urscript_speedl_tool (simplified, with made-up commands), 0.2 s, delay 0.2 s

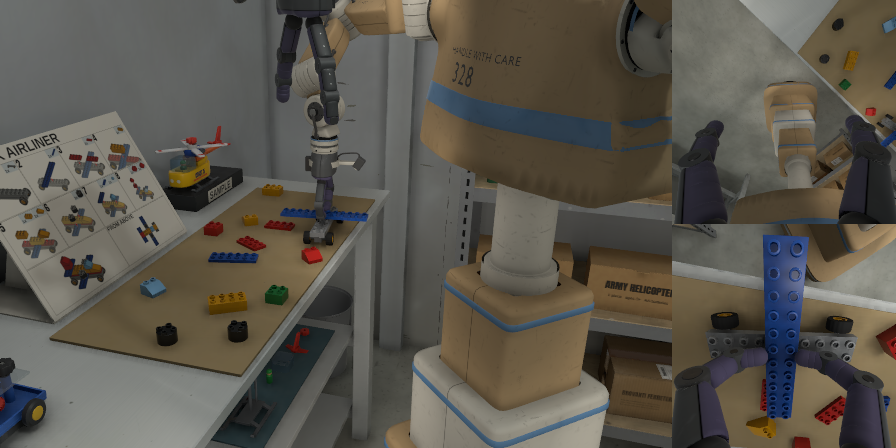R -25 479 1274, -1 100 0, -18 -1 -98, 25, tips 0 -24 130, 0 18 130. L -36 130 732, 0 100 0, -42 0 91, 126, tips 0 75 146, 0 -74 147. Base. Camera 1326, 0 36 93, 100 0 0

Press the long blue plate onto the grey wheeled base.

right: speedl(in_tool([0.000, -0.001, 0.011, 0.00, 0.00, 0.00]), a=5)
right: rq_move(234)
right: set_thumb([0.000, 0.000, 0.000])
right: set_index([0.000, 0.000, 0.000])
left: speedl(in_tool([0.000, 0.000, 0.000, 0.00, 0.00, 0.00]), a=5)
left: rq_move(0)
left: set_thumb([0.000, 0.000, 0.000])
left: set_index([0.000, 0.000, 0.000])
set_base([0.000, 0.000, 0.00])
